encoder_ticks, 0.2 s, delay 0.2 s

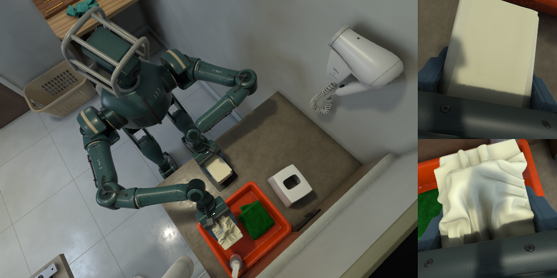R joints 97 17 -92 73 -126 70 67, 684 -71 151, 72 -5 -69, -7 -100 0, 80. L joints 97 29 -100 123 -130 86 98, 469 66 80, 67 0 -75, 0 -100 0, 81. Torso joints 274. Base. Camera 701 -39 1047, -35 16 -92, 64 76 -11
3148,2239,998,2881,614,2847,2814,80,3157,2379,908,3452,570,3022,3166,81,274,0,0,2048

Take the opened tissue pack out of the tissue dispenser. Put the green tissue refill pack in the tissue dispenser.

3148,2239,998,2882,614,2847,2815,77,3140,2378,896,3451,546,3016,3175,76,274,0,0,2048
